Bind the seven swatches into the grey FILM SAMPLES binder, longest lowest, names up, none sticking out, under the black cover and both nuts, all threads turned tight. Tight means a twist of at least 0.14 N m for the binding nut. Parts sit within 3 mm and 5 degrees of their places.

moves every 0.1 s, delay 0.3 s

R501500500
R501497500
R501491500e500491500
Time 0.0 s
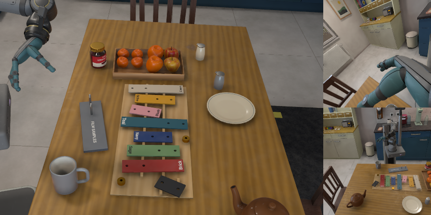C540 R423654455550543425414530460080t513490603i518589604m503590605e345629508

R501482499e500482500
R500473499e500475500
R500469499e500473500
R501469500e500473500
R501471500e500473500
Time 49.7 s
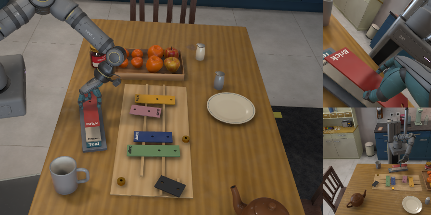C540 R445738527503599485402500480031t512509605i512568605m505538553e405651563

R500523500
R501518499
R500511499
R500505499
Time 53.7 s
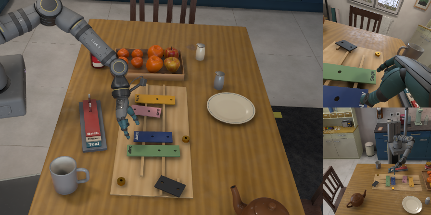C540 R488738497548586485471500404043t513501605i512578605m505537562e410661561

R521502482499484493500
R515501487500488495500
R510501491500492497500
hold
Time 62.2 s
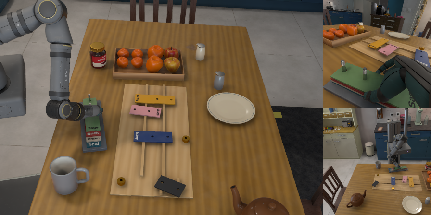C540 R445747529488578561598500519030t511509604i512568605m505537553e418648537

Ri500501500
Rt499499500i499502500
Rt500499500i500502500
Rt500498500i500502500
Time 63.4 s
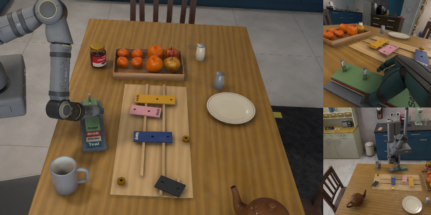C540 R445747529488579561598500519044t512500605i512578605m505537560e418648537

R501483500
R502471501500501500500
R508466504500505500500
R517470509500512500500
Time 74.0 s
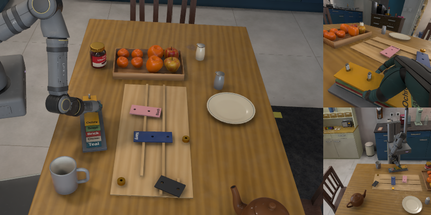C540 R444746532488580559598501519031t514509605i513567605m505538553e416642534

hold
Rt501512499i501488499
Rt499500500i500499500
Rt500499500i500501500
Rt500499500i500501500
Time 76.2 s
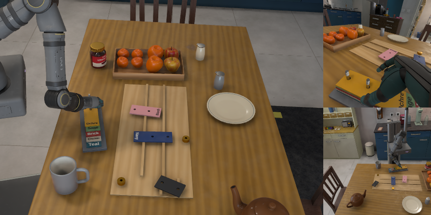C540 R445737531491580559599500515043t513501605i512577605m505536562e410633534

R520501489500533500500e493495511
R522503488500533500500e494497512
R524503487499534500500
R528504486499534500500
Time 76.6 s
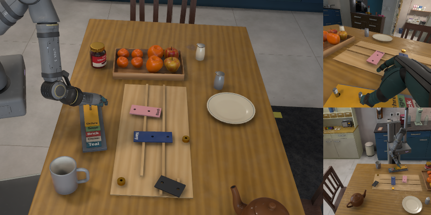C540 R451735528509580559599501485043t513501605i512577605m505536562e406629536

R531504484499534500500
R534504483499533500500
R537504481499533500500
R541505481499533499500
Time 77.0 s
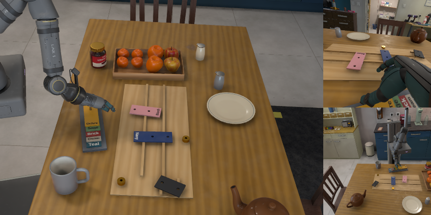C540 R461736524530580551586501448043t513501605i513578605m505536562e405629541

R544505480500534499500e505527532
R546506479500534500500
R547505478500533500500
R546505479499531500500
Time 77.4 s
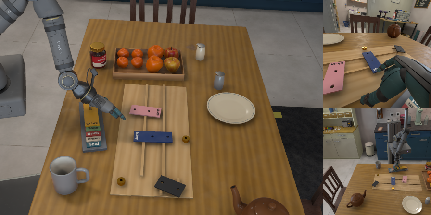C540 R473737517547581536560500420043t513501605i513578605m505536562e406634548

R543504482499527499500
R538503486499523499500
R532502490499518499500
R524502492499514500500
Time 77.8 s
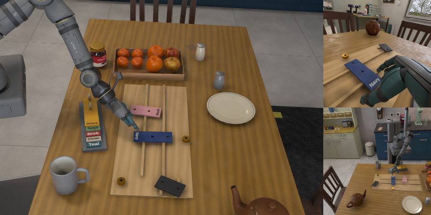C540 R489739509557581516526501404043t513501605i513578605m505536562e408651560

R516502495500510500500
R509501496500506500500
hold
hold
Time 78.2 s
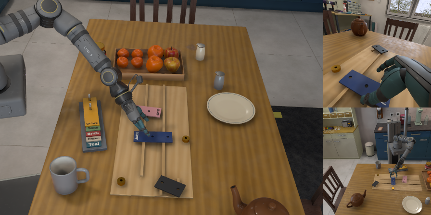C540 R499740506559581503506500400043t513501605i513578605m505536562e408668565

hold
hold
R502505499
R503510499
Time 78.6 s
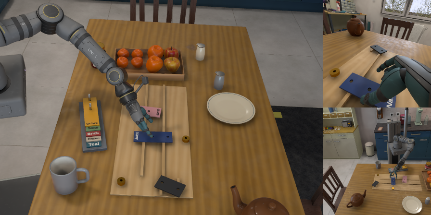C540 R501740505559581501502500400043t513501605i513578605m505536562e409670565

R505519499
R505524499500500499500
R504524500
R502520500
R501512499
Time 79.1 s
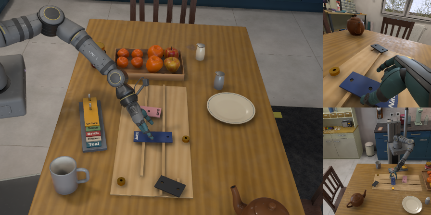C540 R502744505559581501502500400043t513501605i513578605m505536562e410674564

hold
hold
R500500500
hold
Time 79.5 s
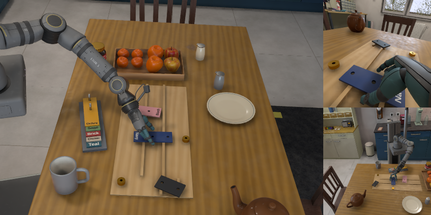C540 R503751505560580501502500400043t513501605i513578605m505536562e410679563

hold
Rt500504500i500495500
hold
Ri500495500
Rt500503500i500495500
Rt500503500i500495500
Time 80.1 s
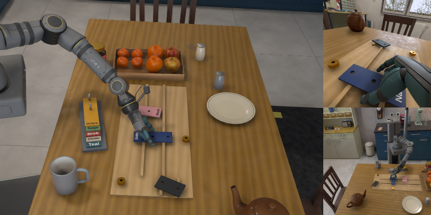C540 R503751505560580501502500400040t513503605i513575605m505536562e410679563

Rt500503500i500495500
Rt500503500i500495500
hold
Rt500511500i501488499m500500498
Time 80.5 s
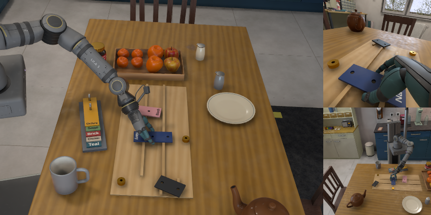C540 R503751505560580501502500400033t513506605i513569605m505536562e410679563

Rt501520498i502481497m500500497
Rt501523497i502479496
Rt501524496i502478495m500500497
Rm500500497
hold
R500497499m500500497
R500492499
R500481500
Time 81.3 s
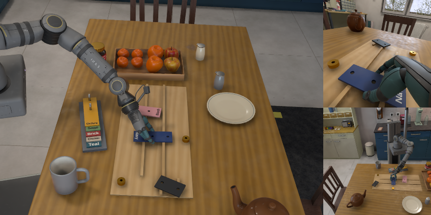C540 R503751505560580501502500400030t513508605i512567605m505536557e410679563

R500468500m500500498
R498459501500497500500
R494455502500491500500
R488464503500483501500i503477495m500501499
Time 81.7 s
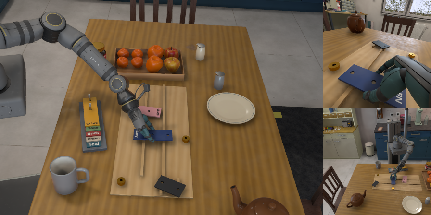C540 R503746505560580501502500400030t513508605i512567605m505536555e410675564

R482478505500475501500
R478491507500470501500
R477496511500466500500e502429428
R477496514500464499500
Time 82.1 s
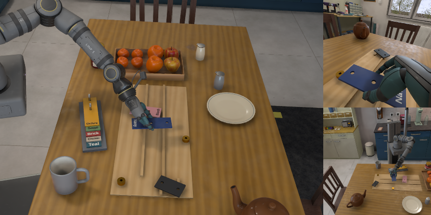C540 R499734506558581510518500402031t513508605i512567605m505537553e409655560

R476496516501464499500
R473497518501464499500
R469498518501464500500
R464499519501464500500
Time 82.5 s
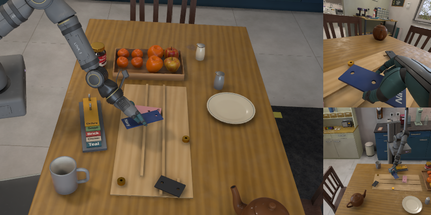C540 R491733510550581531553499416031t513508605i512567605m505537553e410634538

R460500520501464501500
R456501523501464501500
R453501525501465501500
R450501526501465502500
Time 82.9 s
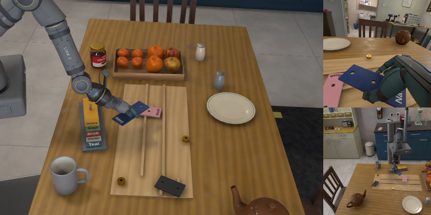C540 R481732516537581546580498440031t513508605i512567605m505537553e408629525

R448501526501466502500e494495492
R450502525501467502500
R453502524501470502500
R460504520500475501500
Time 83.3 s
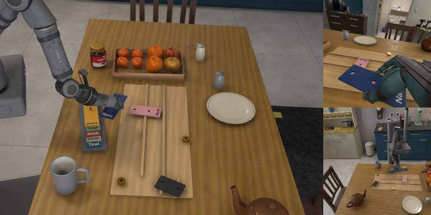C540 R463732525512581558598499481031t513508605i512567605m505537553e403625517

R468507516500480501500
R477510511500485501500
R486513506
R493512502500495501500
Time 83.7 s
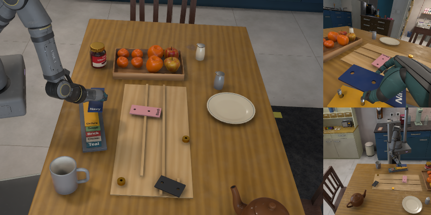C540 R448733533494581559599499511031t513508605i512567605m505537553e403624516

R498508500
R500504500
Rt500523496
hold
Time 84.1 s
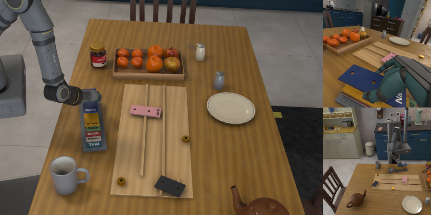C540 R444736534488580558598500520031t513508605i512567605m505537553e405626516

hold
hold
R500500500501501499500
hold
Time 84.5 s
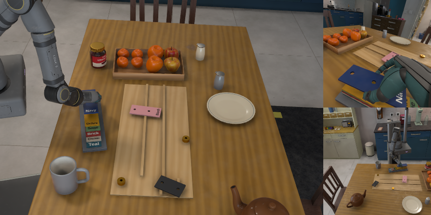C540 R444737534488580558598500520031t512508605i512567605m505537553e406627516

R500504500502501499500
R500507500
R500513500
R501517499
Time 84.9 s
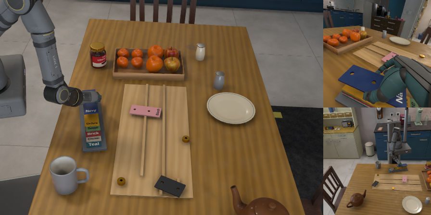C540 R444737535489580559598499519031t511508604i512567605m505537553e406627515

R500519499
R500517499
R500512500
hold
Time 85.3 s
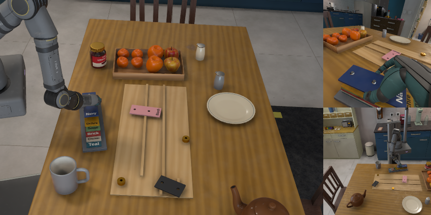C540 R444742534489579560598499519031t511508604i512567605m505537553e410632514

hold
hold
hold
Rt501512499i502488498
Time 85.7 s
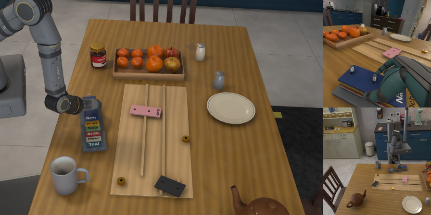C540 R444745534489579560598499519031t511508604i512567605m505537553e412634514

Rt500499500i500499500
Ri500501500
Rt500499500i500502500
Rt500499500i500502500
Rt500498500i500502500
Rt501493500i500509500m500499503
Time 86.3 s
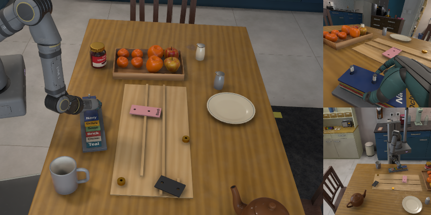C540 R444745534489579560598499519034t511506604i512569605m505537553e412634514

Rt501494500i500508500m500500505
Rt501497500i501506500m500500505
Rm500500505
Rm500500504
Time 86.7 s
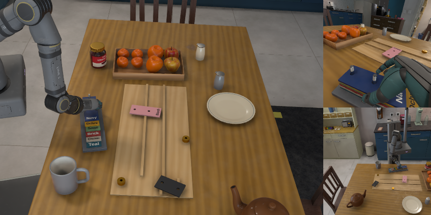C540 R444745534489579560598499519043t512501605i512576605m505537556e412634514

Rm500500504
R500497500
R500493500
R501486500
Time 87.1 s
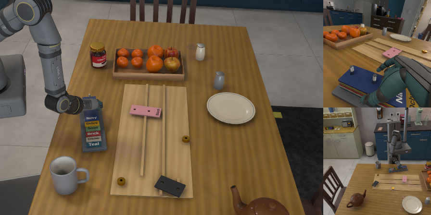C540 R444745534489579560598499519044t512501604i513578605m505537561e412634514

R503477500500501500500
R510473501500504500500
R521475502500509500500
R534484503499514500500
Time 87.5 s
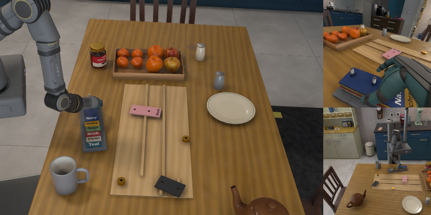C540 R444741535490579560598499519044t512501604i513578605m505537562e409631515

R545493505499519500500
R554500506499523500500
R561503506500527500500
R565504507500529500500
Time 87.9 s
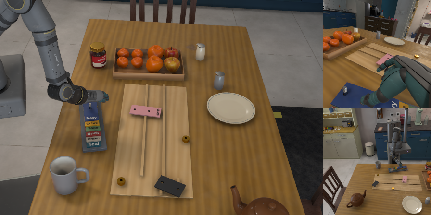C540 R454735536498580560600499505044t512501604i513578605m505537562e405626517

R567505507500531500500e514516528
R563505507499532500500
R557505507499532500500
R549505506499531500500
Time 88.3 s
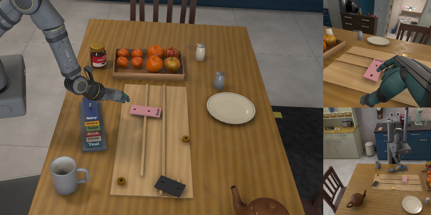C540 R475736538516580558597499474044t512501604i513578605m505537562e409630523

R541505506499531500500
R533505505499531500500
R526504504499532500500
R519504503499532500500
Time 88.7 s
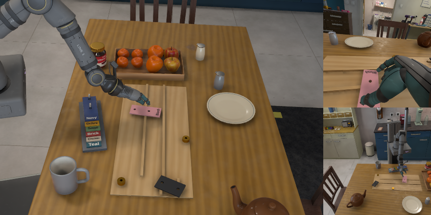C540 R493738540535581548582500442044t512501605i513578605m505537562e412636536

R513503503499531500500
R508500504499530499500e460580583
R505497507500530499500e457590567
R500495508500530498500
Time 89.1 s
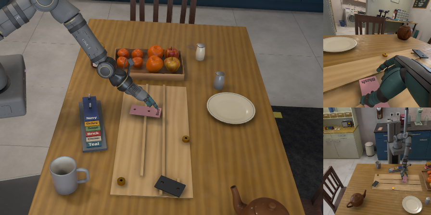C540 R500740540548582532555500417044t512501605i513578605m505537562e407649559

R495496507499530498500
R491498504499529499500
R489500501499527500500
R490501499499524500500
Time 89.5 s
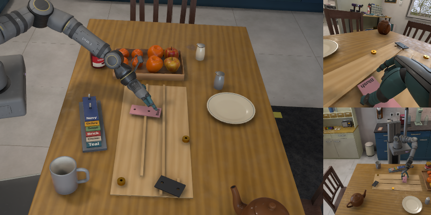C540 R501740541556581515524500403044t512501605i513578605m505537562e395675577

R491501498499520500500
R494500499500515500500
R496500499500510500500
hold
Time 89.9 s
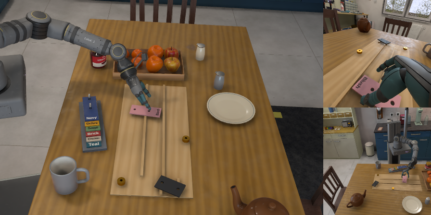C540 R498740541558581497496499400044t512501605i513578605m505537562e394685576

hold
R500500499500501500500
hold
hold
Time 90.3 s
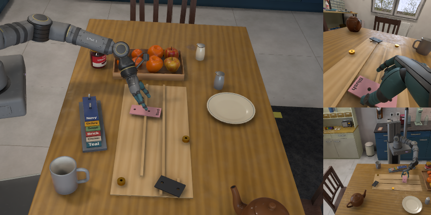C540 R497740541558581492487499401044t512501605i513578605m505537562e395686576

hold
R498501499500500502500t500502500i500498500
R496503500501500504500t500509501i500491501m500500499
R491508500502500507500t500502500i500498500m500499500
R488512501502500509500t500510500i500491500m500500498
R487517500502500509500t500497499i500503499m500500501
